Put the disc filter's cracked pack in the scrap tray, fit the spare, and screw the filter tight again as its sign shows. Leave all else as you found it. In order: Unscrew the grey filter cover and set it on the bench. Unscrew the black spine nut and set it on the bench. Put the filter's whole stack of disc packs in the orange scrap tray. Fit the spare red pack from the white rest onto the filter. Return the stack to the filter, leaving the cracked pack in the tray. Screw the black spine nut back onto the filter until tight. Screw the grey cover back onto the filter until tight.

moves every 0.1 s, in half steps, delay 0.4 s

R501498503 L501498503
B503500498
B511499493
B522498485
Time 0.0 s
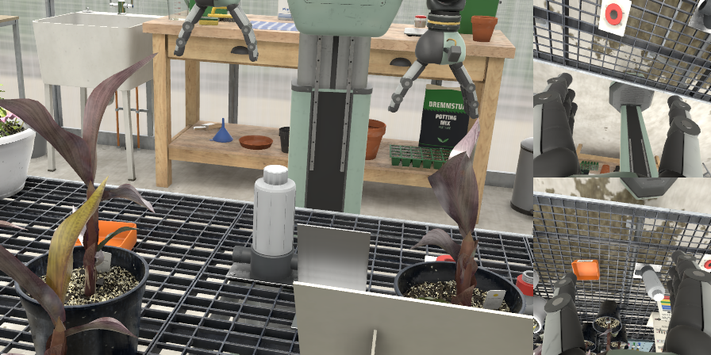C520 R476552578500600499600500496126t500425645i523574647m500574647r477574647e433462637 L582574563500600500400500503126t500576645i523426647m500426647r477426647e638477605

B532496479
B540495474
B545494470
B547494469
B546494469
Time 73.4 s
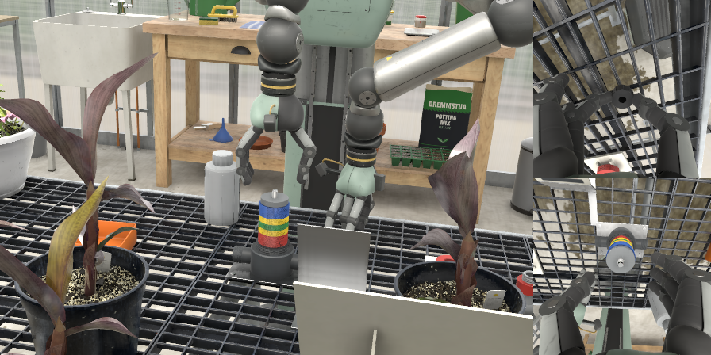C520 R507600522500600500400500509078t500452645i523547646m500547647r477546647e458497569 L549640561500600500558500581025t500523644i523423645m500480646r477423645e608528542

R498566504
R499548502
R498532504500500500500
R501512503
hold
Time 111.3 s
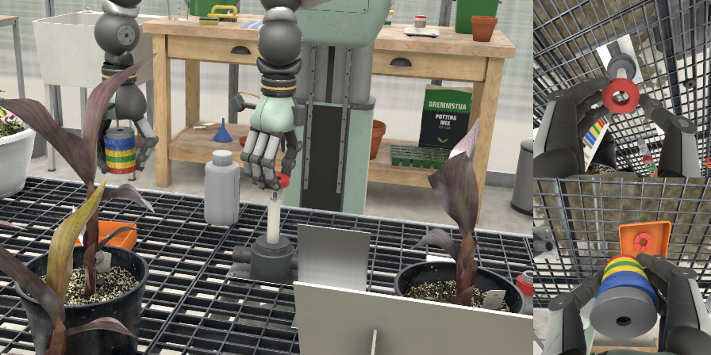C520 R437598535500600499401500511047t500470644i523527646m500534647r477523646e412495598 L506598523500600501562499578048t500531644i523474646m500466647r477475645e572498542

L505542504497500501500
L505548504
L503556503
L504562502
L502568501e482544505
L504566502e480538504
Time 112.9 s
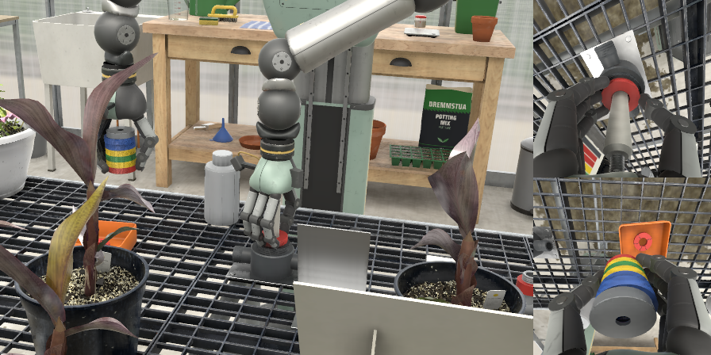C520 R437598535500600499401500511047t500470645i523527646m500534647r477523646e412495598 L506626524500600500562500578048t500531644i523474646m500466647r477475645e568515542

Lt500539499i500441486m500462499r500434484
Lt500533496i500459484r500452480
Lt500519496i500477487m500482496r500476485
Lt500509497i500487491r500490492
Lt500505498i500492494
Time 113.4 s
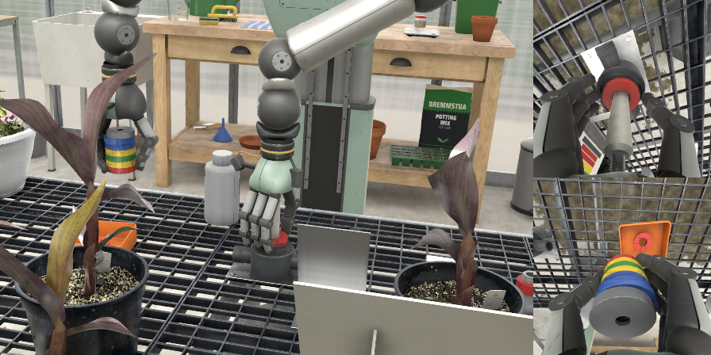C520 R437598535500600499401500511047t500470645i523527646m500534647r477523646e412495598 L506626524500600500562500578080t500549650i523434648m500451650r477434649e568515542

L503496503t500502499m500501500
L504484502t500497499m500505500
R504496502 L502468501t500493500m500509500
R513496501 L502446501t500490500m500510500
R525498498 L503426503t500490500m500510500
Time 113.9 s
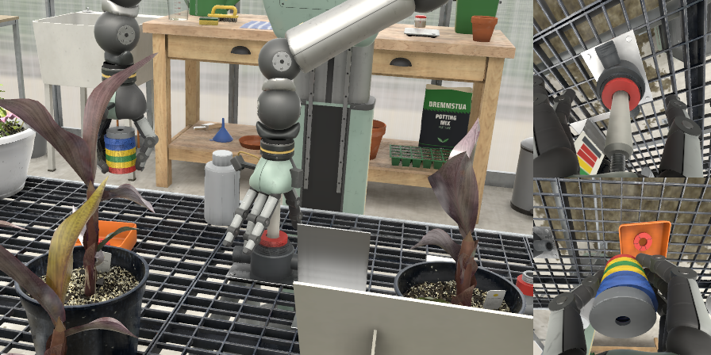C520 R437598535500600499401500511047t500470645i523527646m500534647r477523646e412495598 L506626524500600500562500578126t500574646i523398630m500426647r477400632e568515542

R537498495 L501414503t500492500m500510500
R549496494 L505414502t500493499m500511499e508448501
R563496491e533498466 L511426509t500494499m500511500e513452501
R572498491 L522444519t500494499m500511500
R583498487500500500500 L543464537502498501500t500493500m500511500
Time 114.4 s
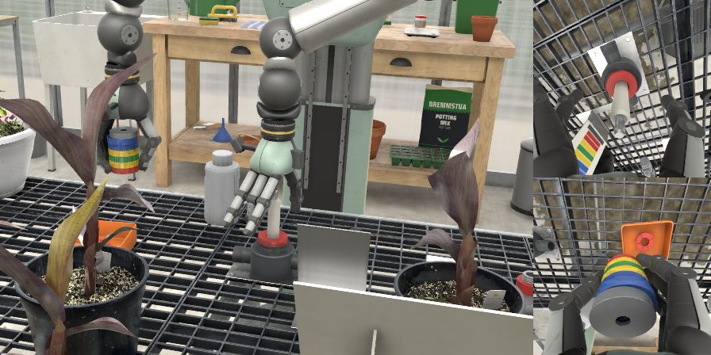C520 R440598534500600499401500511047t500470645i523527646m500534647r477523646e413495596 L506612524500600499562501578105t500563646i523397629m500440647r477400632e571506541

R587498487 L563482555t500492500m500505500
R590496486 L574490564t500491500m500505500
R590498486 L578496570501498498500t500491500e567492497
R587498487 L579502573t500495500m500501500e564494500
R585498486 L576506569503498499500t500499500i500501501m500508499r500498498e565502501
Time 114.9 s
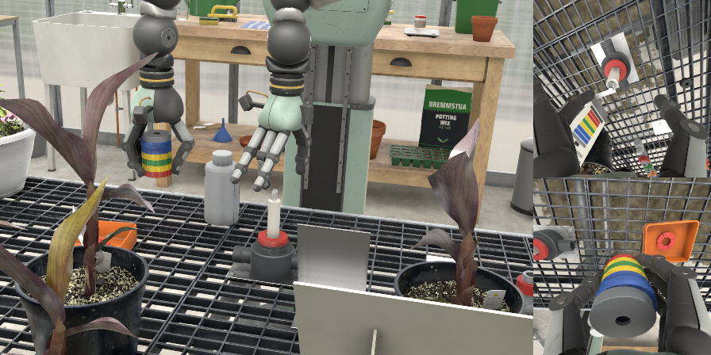C520 R458598531500600500401500511047t500470645i523527646m500534647r477523646e423495587 L513597529500600500562500579080t500554645i523397629m500457647r477400632e583497540

R587498487 L574514569502498501500t500502500i500500499m500501500r500497497e560512503
R589500487 L575528567500498500500t500499500
R583498487 L568546559501498498500t500496500i500499499r500497497
R574498487 L556564551501498498500
R561498490 L540580538500498500500t500499500m500501500
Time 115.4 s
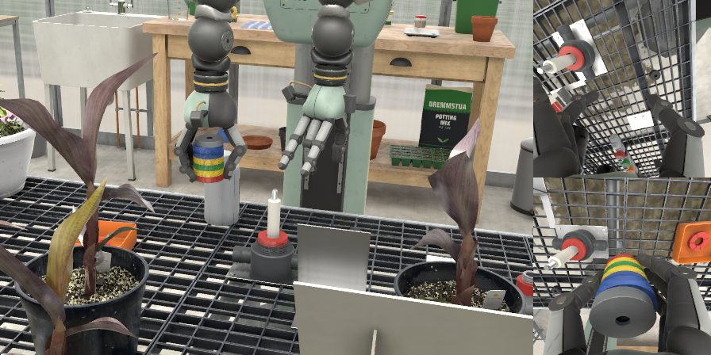C520 R482598527500600500401501511047t500470645i523527646m500534647r477523646e438496576 L534597547500600500560500580066t500546645i523398630m500462646r477400632e602496540

R549498494 L526590525500498500500t500494500i500499499m500511499r500498498e508562497
R537498495 L511588514500498500500t500499500i500498498m500499500r500497497e495556498
R526498496 L504580506500498500500t500498500i500497497m500497500r500497498
R511498500 L499558502
L499538502r500496496
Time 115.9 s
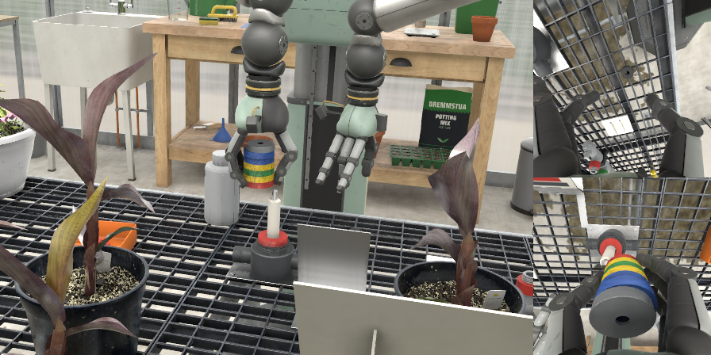C520 R504598523500600500401500511047t500470645i523527646m500534647r477523646e453498570 L549617561500600500559500581062t500543645i523399631m500463646r477401632e610510540

R498496504 L499516502
L499504502
hold
R499498502
hold
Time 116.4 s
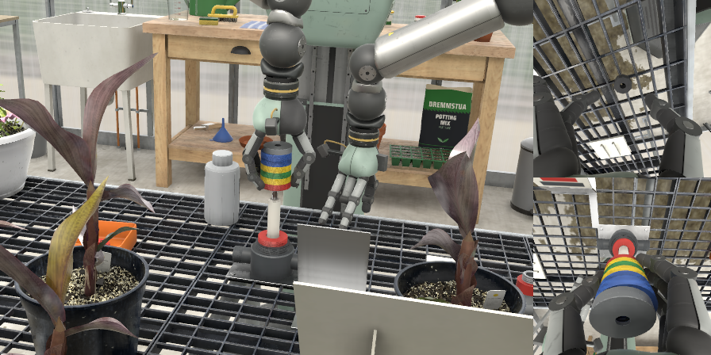C520 R508598522501600500401501511047t500470645i523527646m500534647r477523646e456499569 L550631561500600500558500582063t500542645i523400631m500461646r477398630e608520540

hold
R498498504 L498498504
R497498503 L497498503
hold
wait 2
R501508503t500513497i500491497m500489498r500496498 L501508503t500497500i500498498m500503500
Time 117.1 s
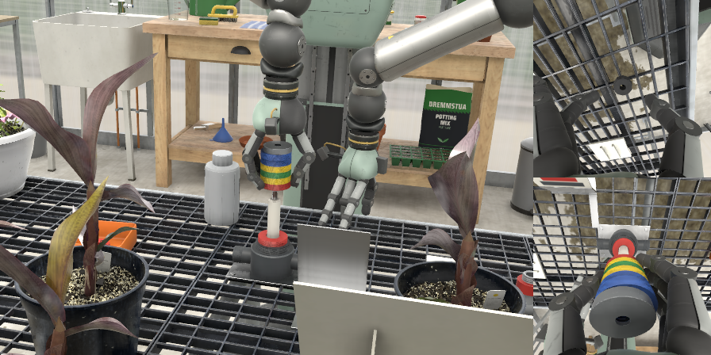C520 R508598522501600500401501511047t500470645i523527646m500534647r477523646e456499569 L550631561500600500558500582063t500542645i523400631m500461646r477397629e608520540

R500522504499500502500 L501518503t500493500m500507500
R500532504 L501528503t500490500m500510500e502530505
R501538503t500512497i500492498r500497499 L501532503t500489500i500497497m500511500e507542510
R501540503 L501530503t500488500m500512500e507536508
R500540504 L501522503t500488499m500512500
R498542504 L499510502t500487499m500512500
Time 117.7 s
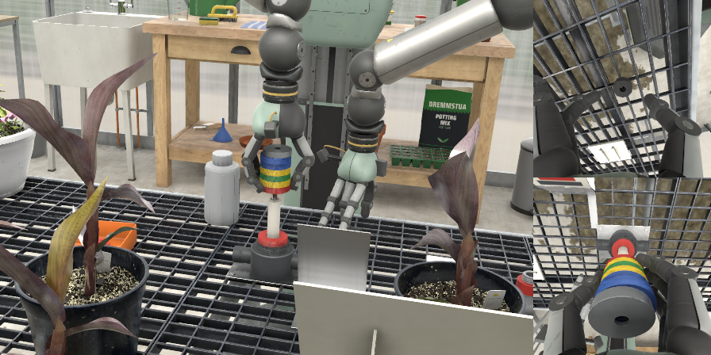C520 R507602523500600500401500511047t500469645i523527646m500534647r477522645e457501569 L549634561500600500558500582056t500538645i523400632m500465646r477397629e608523541

R498542504 L499502502500498500500t500497499i500497497m500503499r500501501
R499536502 Lt500494498i500499499m500509497r500503503
R501528503 Lt500490496i500502501m500516493r500506505
R499522502 L499498502t500488496i500504504m500519493r500506505
R498520504 Lt500487496i500505504m500519493r500506505
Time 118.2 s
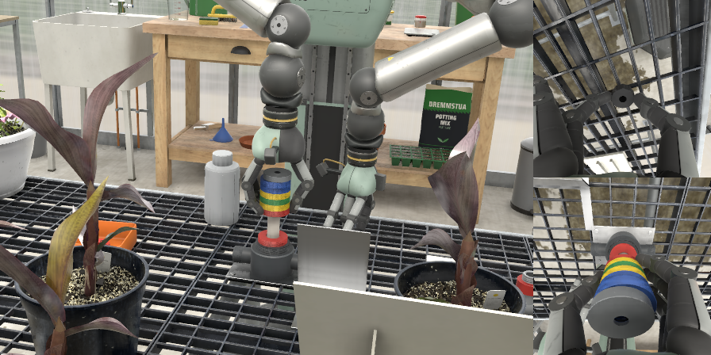C520 R508614523500600500401500511047t500469645i523526646m500534647r477522645e459509568 L550640562500600500558500582027t500523645i523401632m500479647r477397629e609529542

R498520504 Li500504503r500506505
R499518502 Li500504503r500507505
R499510502 Lr500507505
Li500502502r500507504
Lr500506504
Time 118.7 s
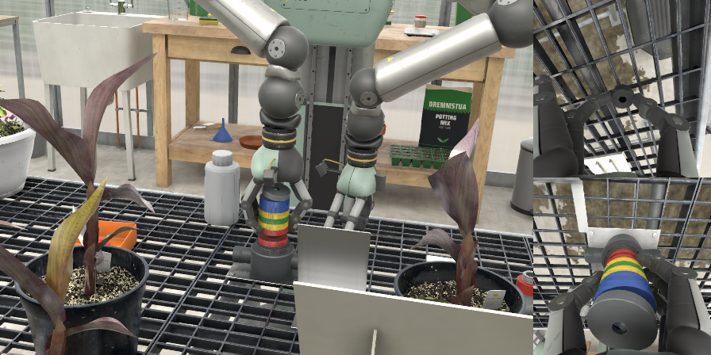C520 R508621523500600500401500511047t500469645i523526646m500534647r477522645e460513567 L550640562500600500557500582025t500523644i523407637m500480646r477404635e609529542

hold
Rt500509498i500494499m500493499r500499500 Li500502501r500505502
Rt500503500i500498500m500497500 Li500503502r500502501
Rt500499500i500501500m500501500r500501500 Li500504502r500502501
Lr500503501
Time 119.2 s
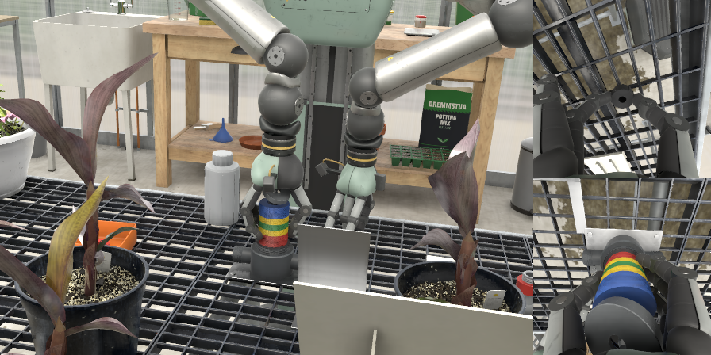C520 R508623522500600499401500511047t500469645i523526646m500534647r477522645e461514567 L550640562500600500557500582025t500523644i523411640m500480646r477414641e609529542

R498498504t500499500i500501500m500501500r500501500
R499486502i500501500m500501500r500502500 Li500503501
R499470502t500497500i500503500m500503500r500504500 Li500504502r500502501
R499454502t500493500i500509500m500506500r500510501
R499444502t500491500i500511500m500508500r500514501 Li500504502
R498450504t500493500m500505500r500512501
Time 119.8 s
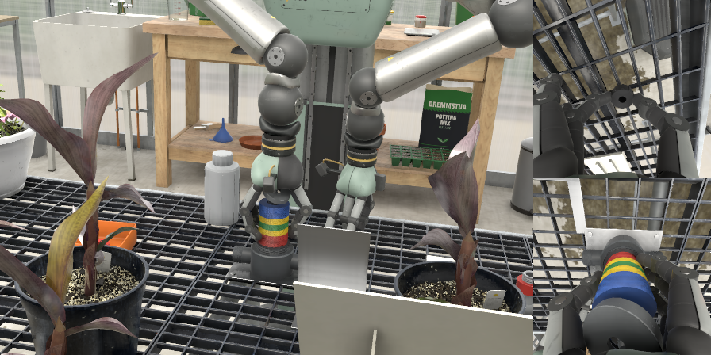C520 R508623523500600500401500511051t500467645i523528646m500536647r477523645e461514567 L550640562500600500557500582025t500523644i523416642m500480646r477420644e609529542

R499460502t500496500m500502500
R499478502m500499500
Rm500498500r500502500
Rm500497500
hold
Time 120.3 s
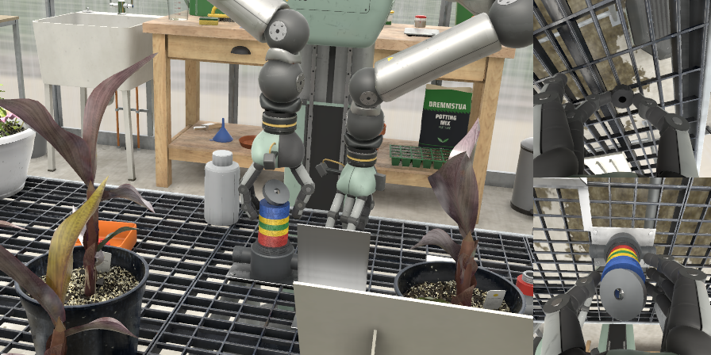C520 R508610522500600499401500511066t500459645i523539646m500543647r477538646e458506568 L550640562500600500557500582025t500523644i523421645m500480646r477422645e609529542

Rt500502500i500498500r500498500
Rt500505500i500495500m500496500r500495500
Rt500509500i500491500m500493500r500491500
Rt500511500i500489500m500490500r500489500
Rt500512500i500489500m500489500r500488500
Rt500507500i500495500m500492500r500495500
Rt500499499i500495500m500500499r500495500
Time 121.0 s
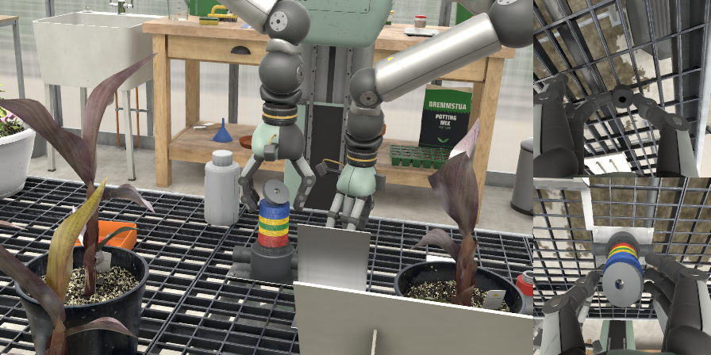C520 R507610522500600500401500511060t500461645i523537646m500538647r477537646e458506568 L550640562500600500557500582025t500523644i523422645m500480646r477422645e609529542

Rt500504499i500499500m500497499r500499500
Rt500509498i500497500m500494499r500498500
R499496502t500514497i500496499m500492499r500496499
R499490502t500514497i500495499m500491499
R498486504i500494498m500490498
R498486504i500493498
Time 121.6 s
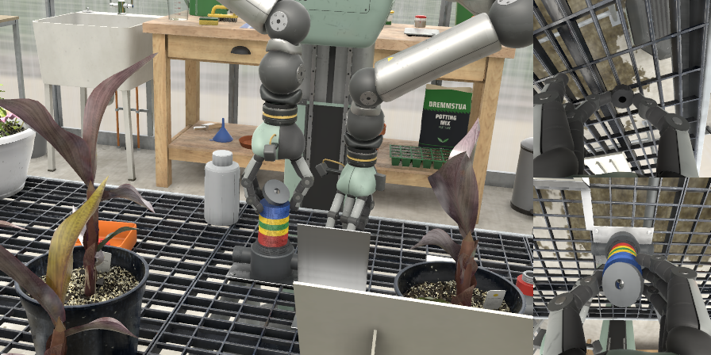C520 R507610522500600500401500511049t500467645i523527647m500534647r477525646e458506568 L550640562500600500557500582025t500523644i523422645m500480646r477422645e609529542

R499484502
R499482502
R499486502
R499488502
hold
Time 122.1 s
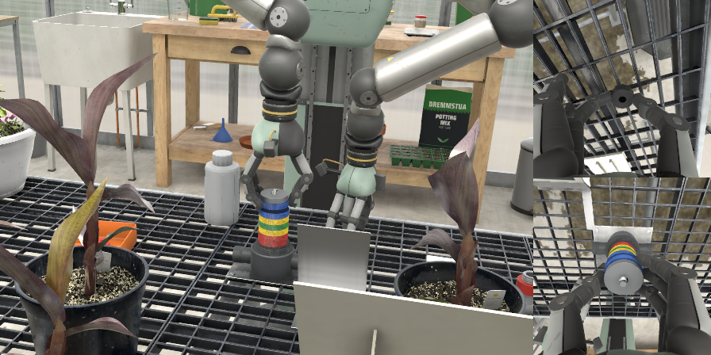C520 R507607522500600500401500511047t500469645i523527646m500534647r477523646e458504568 L550640562500600500557500582025t500523644i523422645m500480646r477422645e609529542

hold
hold
R501500503
hold
R501504503
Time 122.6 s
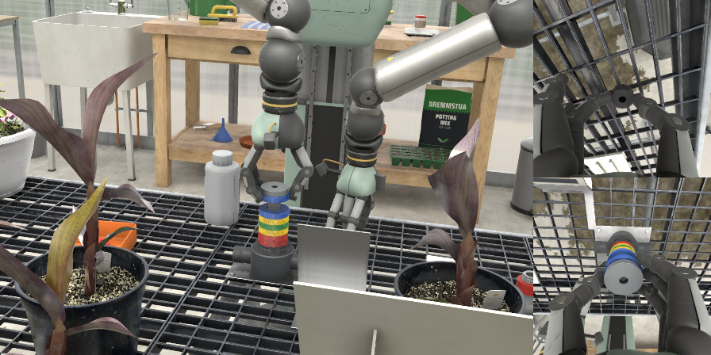C520 R507605522500600500401500511047t500469645i523527646m500534647r477523646e457503569 L550640562500600500557500582025t500523644i523422645m500480646r477422645e609529542

R499508502
R498510504
R498512504
R499512502
R499510502
R499508502
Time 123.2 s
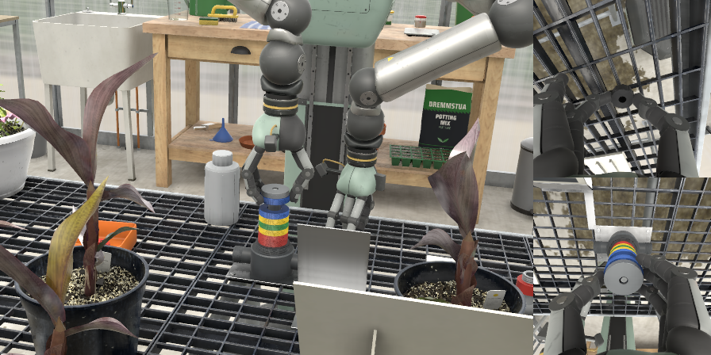C520 R508606522500600500401500511047t500469645i523527646m500534647r477523646e458504568 L550640562500600500557500582025t500523644i523422645m500480646r477422645e609529542

R498506504
R500504504
hold
hold
hold
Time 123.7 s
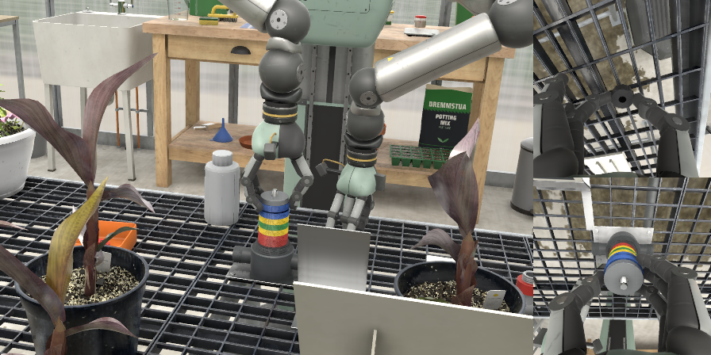C520 R508609522500600500401500511047t500469645i523527646m500534647r477523646e458506568 L550640562500600500557500582025t500523644i523422645m500480646r477422645e609529542

Rt500506499i500497500m500495500r500499500
Rt500500501i500500501m500500501r500500501
Rt500499500i500501500m500501500r500501500
R499498502
R499484502t500499499i500501499m500501499r500501499
R499468502i500501500r500502500e499476502 L499496502
R498450504t500495500i500506500m500505500r500506500 L499484502
R496438509503498499500t500492500i500510500m500507500r500513501 L499466502
R485444528503496499500t500490500i500512500m500510500r500516501 L499442502
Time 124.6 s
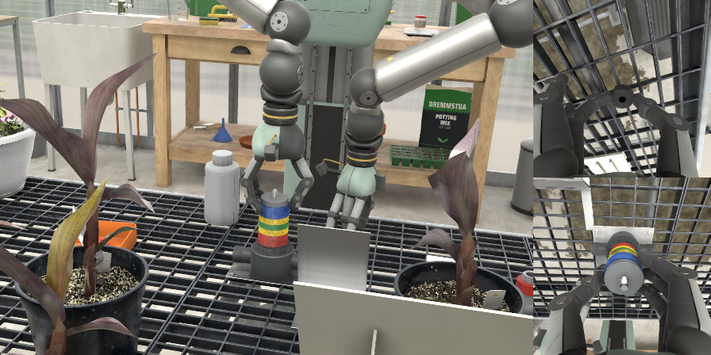C520 R508609522500600500401500511051t500467645i523529647m500536647r477524646e458505568 L550640562500600500557500582025t500523644i523422645m500480646r477422645e609529542

R474460552500492500500t500489500i500512500m500511500r500516500 L498422504500498500500
R462478575500484500500t500488500i500512500m500511500r500514500 L497408503500496500500e504438495
R457490590500478500500t500489500i500510500m500509500r500511500 L494400499501494498500
R454498598500476500500t500493500 L486396492501492498500
R452500601503474499500m500501500 L477398483500490500500e491430500
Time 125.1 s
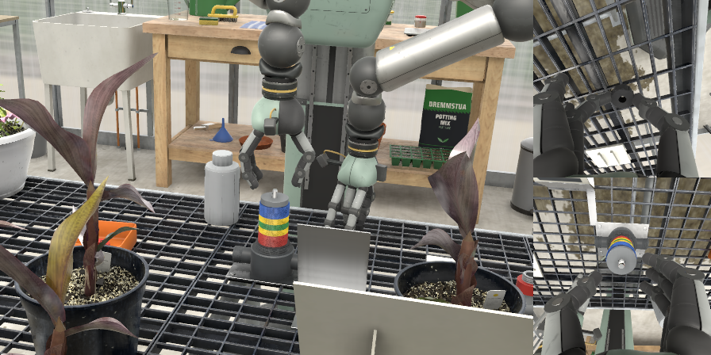C520 R506596526500600500400500509067t500459645i523539647m500544647r477538647e451496571 L550631561500600500557500582025t500523644i523422645m500480646r477422645e611522541

R452498597503474499500 L463410470500488500500e476418500
R451498599500474500500m500498500 L447424456500486500500e458426501
R453498599500474500500m500497500 L433448444501486498500e449456497
R455498596503476499500 L426472436501484498500e439484494
R461500581503480499500 L425488433500482500500e432498496
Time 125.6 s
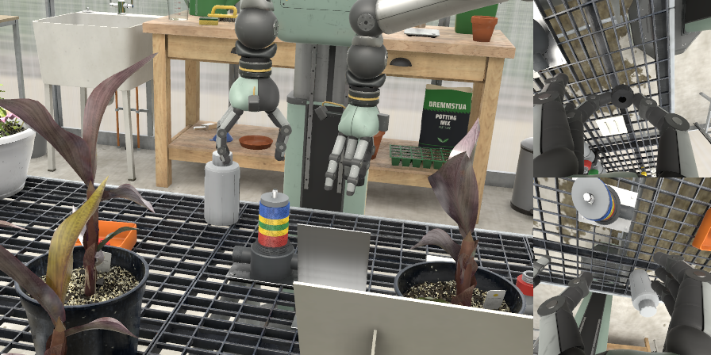C520 R494595550500600500401500488088t500448645i523550647m500554647r477551647e432492581 L546605559500600500551500586025t500523644i523422645m500480646r477422645e610502541

R470502567502482501500 L423496432499478502500
R482506545500488500500 L423500432497476501500
R492512523500492500500 L426498431497476501500
R498510510 L431500438497478501500
L440500444497478501500
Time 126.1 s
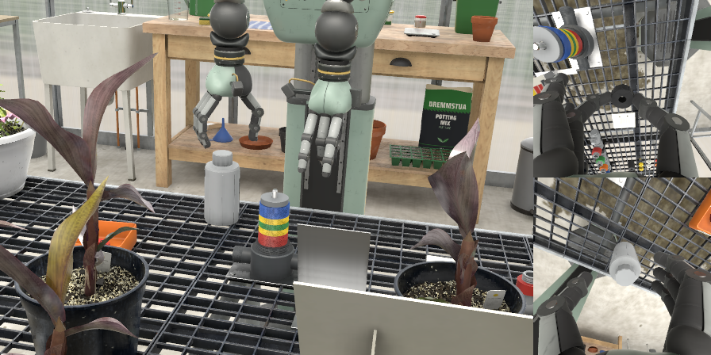C520 R481595575501600500406501466086t500448645i523551647m500551647r477551647e417492594 L527595542501600501537499593025t500523644i523422645m500480646r477422645e593496540

L458506461499484502500
L477510479e462508507
L492508490
L499500497497500501500
hold
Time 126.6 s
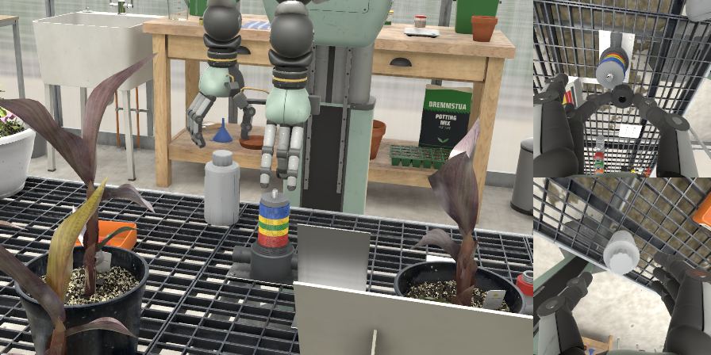C520 R479597579501600500408501461086t500448645i523551647m500551647r477551647e415493595 L507596524500600501515499599025t500523644i523422645m500480646r477422645e575500541

R502498501
hold
hold
L505498502
R504498500
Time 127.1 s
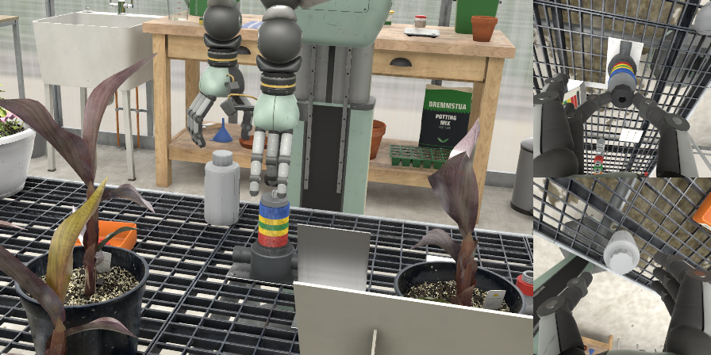C520 R479597579501600500408501461086t500448645i523551647m500551647r477551647e415493595 L506597523500600500515500599025t500523644i523422645m500480646r477422645e573500542

hold
hold
hold
L502510501500488500500t500486496m500520493
L502520501500478500500t500486495m500521492e502558495
L503522503500478500500i500501500e507586494
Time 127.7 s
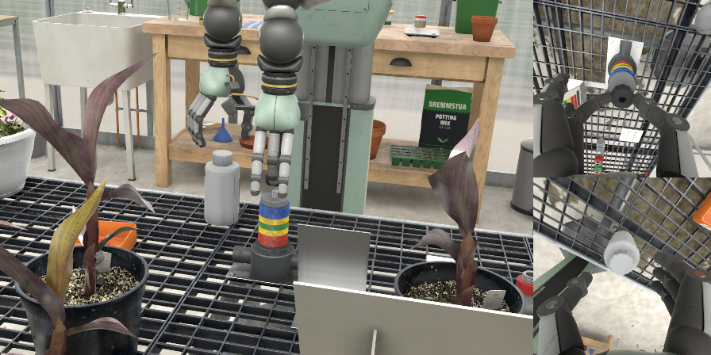C520 R479597579501600500408500461086t500448645i523551647m500551647r477551647e416493595 L506597523500600500515500599025t500523644i523422645m500480646r477422645e573500542

L506520501500484500500t500486495e504580495
L504508502500504500500e496532498
L503502503500528500500e494490499
L503502503500558500500e493466501
L503502503500584500500
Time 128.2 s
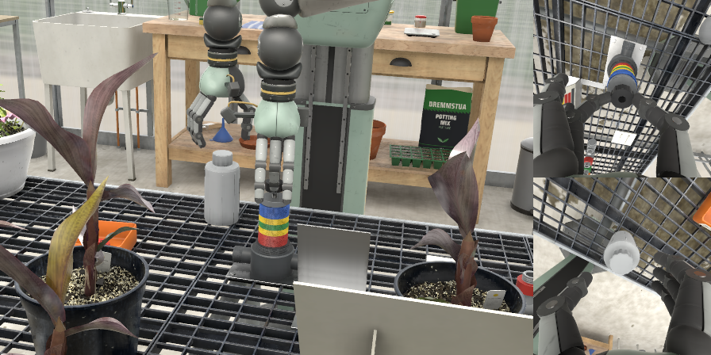C520 R479597579501600500408501461086t500448645i523551647m500551647r477551647e415493595 L506601523500600500501500600025t500522644i523423645m500480646r477422645e575513541

L503502503500604500500
L504500502500616500500
L504502502501618498500e487468505
L504502502501620498500
L504500502500618500500
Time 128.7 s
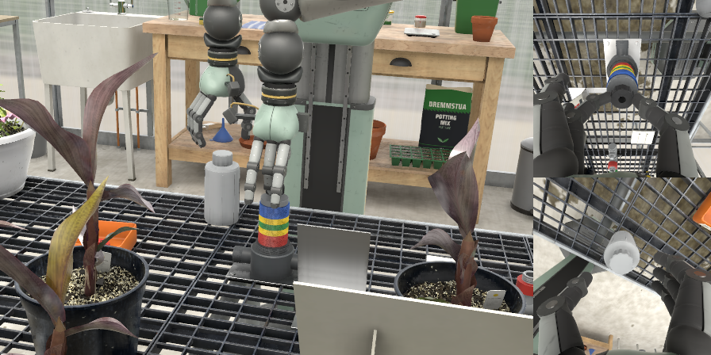C520 R479597579501600500408501461086t500448645i523551647m500551647r477551647e416493594 L506601523500600500557500582025t500522644i523423645m500480646r477422645e574508541

L504500502500618500500
L504500502500618500500e485466509
L504500502500618500500
L503500499500620500500
L503500499501620498500
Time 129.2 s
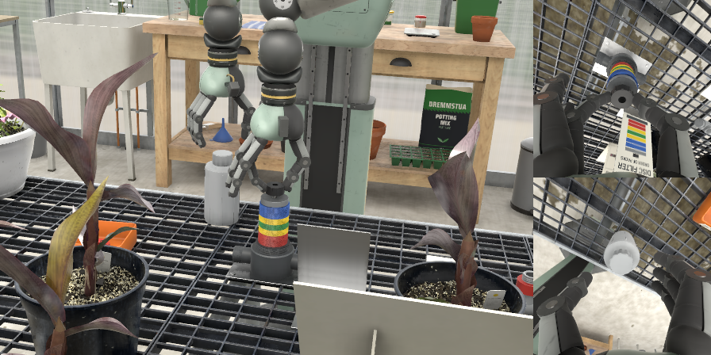C520 R479597579501600500408501461086t500448645i523551647m500551647r477551647e415493595 L506601523500600500600500497025t500522644i523423645m500480646r477422645e572500542

L503500499498620499500e474468514
L503500499500618500500
L503500499500618500500
L503500499500618500500
L502500501500614500500
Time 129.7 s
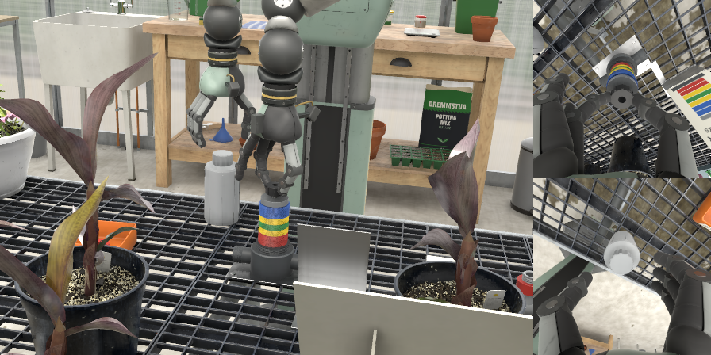C520 R479597579501600500408500461086t500448645i523551647m500551647r477551647e416493595 L506602523500600500531500405025t500522644i523423645m500480646r477422645e567491545

L502500501500614500500
L502498501499614502500e489494506
L502500501499614502500e498502499
L502500501500614500500e498506499
L502500501498612499500e497502501
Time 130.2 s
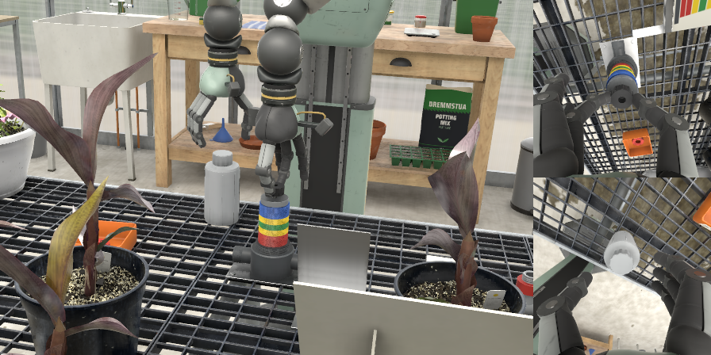C520 R479597579501600500408501461086t500448645i523551647m500551647r477551647e416493595 L506602523501600501438501421025t500522644i523423645m500480646r477422645e562483549

L502500501500612500500e498504499
L502500501500612500500e498504499
L502498501500612500500e498504499
L502498501500614500500e501504498
L502498501500612500500
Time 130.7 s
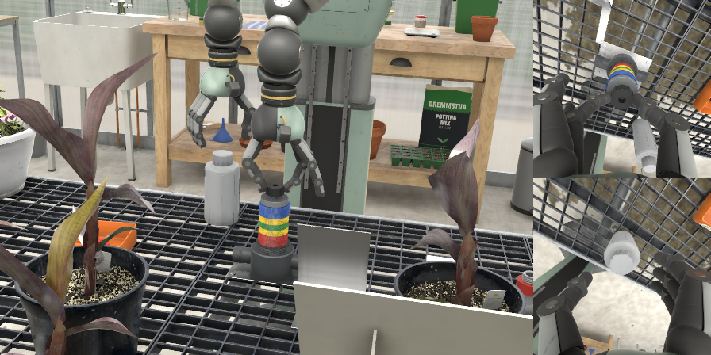C520 R479597579501600500408500461086t500448645i523551647m500551647r477551647e416493595 L506602523501600500404500526025t500522644i523423645m500480646r477422645e562483549

L502498501500618500500
L502496501500610500500
L502496501500596500500
L501496503499566502500
L501494503499532502500
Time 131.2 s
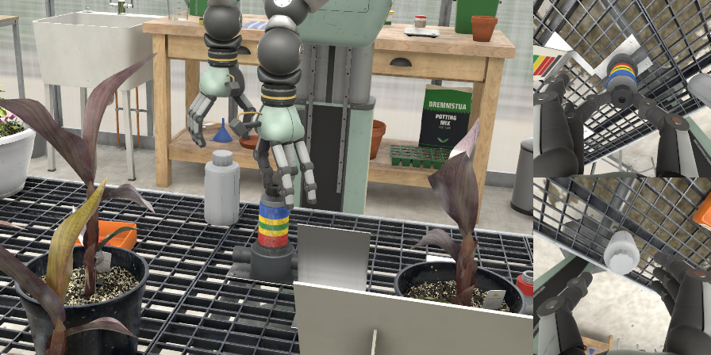C520 R479597579500600500408500461086t500448645i523551647m500551647r477551647e416493595 L506602523501600500466500594025t500522644i523423645m500480646r477422645e560480551

hold
hold
hold
Lt500493498m500512496
L502496501500498500500t500500499m500501500
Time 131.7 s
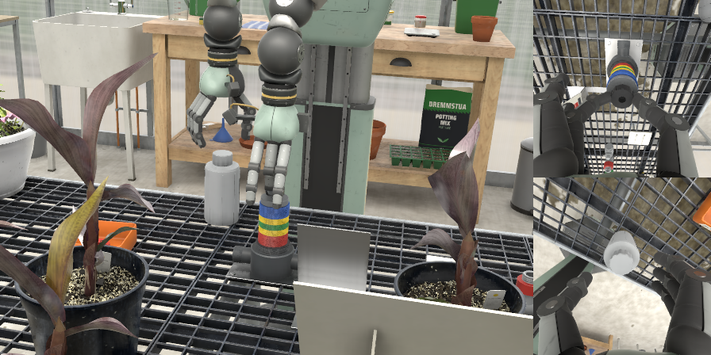C520 R479597579501600500408501461086t500448645i523551647m500551647r477551647e416493595 L506602523500600500527500596025t500522644i523423645m500480646r477422645e557477554

Lt500501500m500499500
L502496501500496500500
L504498502500486500500t500500499m500499500
L504500502500468500500t500501500m500499500
L502500501500442500500t500504500i500498499m500495500r500498499e521528479
L502500501500416500500t500507500i500488493m500494500r500487493
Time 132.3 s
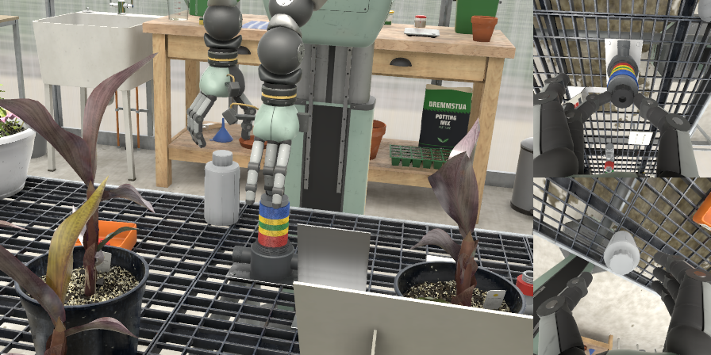C520 R479597579501600500408500461086t500448645i523551647m500551647r477551647e416493595 L506602523500600500525500597028t500524645i523423645m500478647r477422645e557477554

L504500500500396500500i500486492r500486492e537552466
L504500502500388500500t500503500i500482489m500497500r500486492e545564463
L505500504500384500500i500486491r500487491
L503498503500382500500i500490493r500490492
L501498503499382502500i500494495
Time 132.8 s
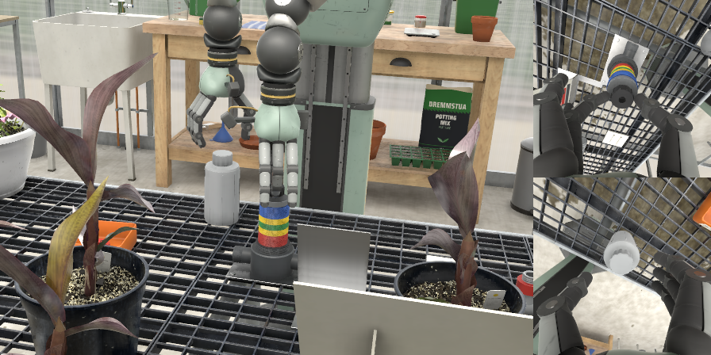C520 R479597579501600500408501461086t500448645i523551647m500551647r477551647e416493595 L506602523500600500473500596038t500529645i523417642m500473647r477415642e563484548

L501500503499384502500r500497497
L504500502500386500500r500496496
L504498502500388500500r500496496e500526496
L502498501500386500500
L501498503500384500500
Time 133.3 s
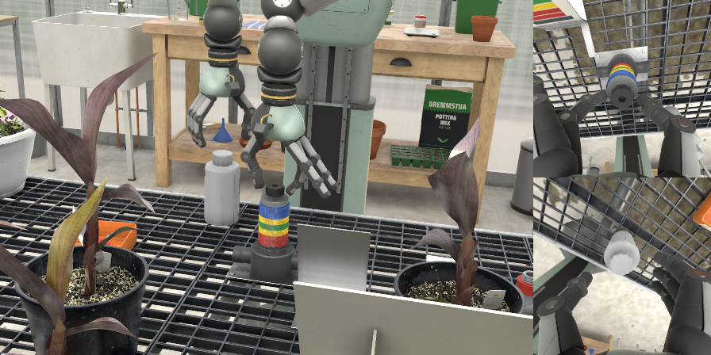C520 R479597579501600500408501461086t500448645i523551647m500551647r477551647e415493595 L506601523500600500402500519042t500531645i523399630m500471647r477401633e570496543

L503500503500384500500
L501500503498384499500e498512499
L502498501498384499500e495496502
L501498503499382502500r500496496e497498501
L501498503499384502500e500504500
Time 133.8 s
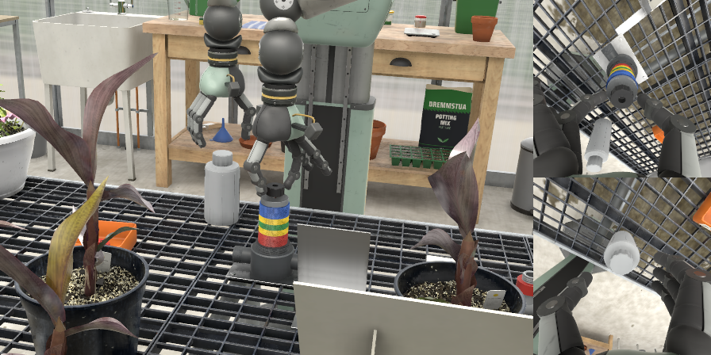C520 R479597579501600500408501461086t500448645i523551647m500551647r477551647e416493595 L506601523500600501437501422042t500531645i523398629m500471647r477402633e573504541

L502498501500380500500e496502500
L502498501500382500500e496504500
L502498501499382502500r500496496e500500500
L503500503500382500500e500502500
L504496502500382500500e497500501
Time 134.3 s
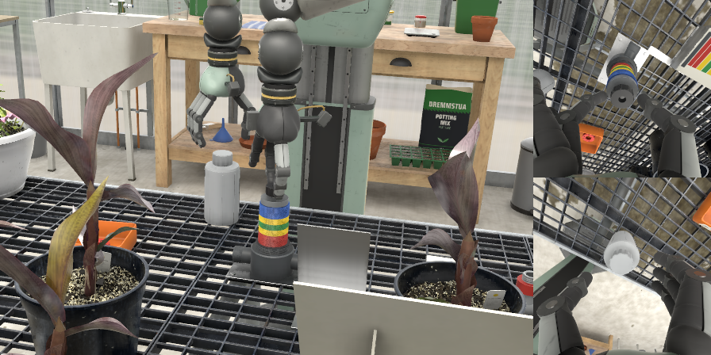C520 R479597579501600500408501461086t500448645i523551647m500551647r477551647e415493595 L506602523500600500540500409042t500531645i523397629m500471647r477402633e572504541

L502496501499382502500r500494494e497496501
L504500502499382502500e500502500
L503498503500380500500r500496496e496504500
L503500503500382500500r500496496e496504500
L500498500499382502500e497502501
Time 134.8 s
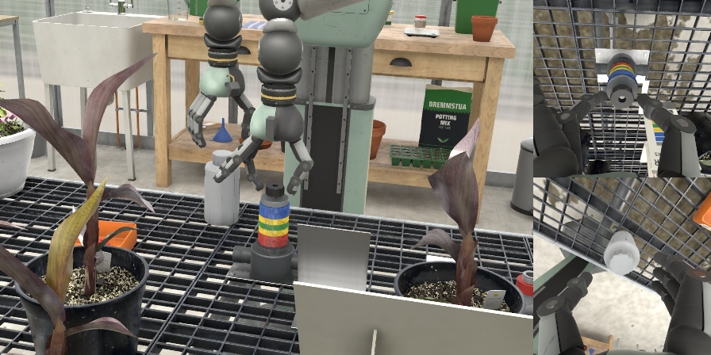C520 R479597579501600500408501461086t500448645i523551647m500551647r477551647e415493595 L506602523500600500600500495042t500531645i523397629m500471647r477402633e573503541

L502500501500386500500r500496496
L504496502500410500500
L503498503500444500500
L503500503500460500500
L499498502499464502500r500496496e503544497
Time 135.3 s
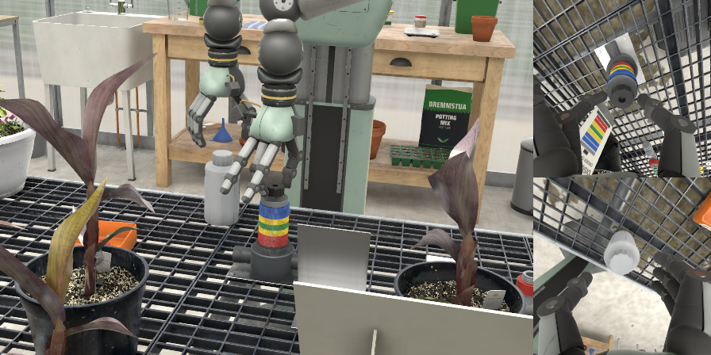C520 R479597579501600500408501461086t500448645i523551647m500551647r477551647e415494595 L506602523500600500539500592042t500531645i523397629m500471647r477402633e573505541

L502500501500472500500e504562500
hold
hold
Lr500496496
hold
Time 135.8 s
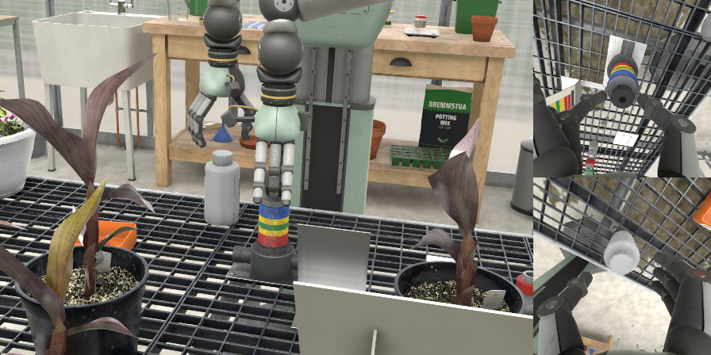C520 R479597579501600500408500461086t500448645i523551647m500551647r477551647e416493595 L506601523500600501498499600042t500531645i523397629m500471647r477402633e574514541

hold
Lt500499500m500502500r500495496
L503498503t500495500m500506500
Lt500492500m500509500
Lt500489500m500511500
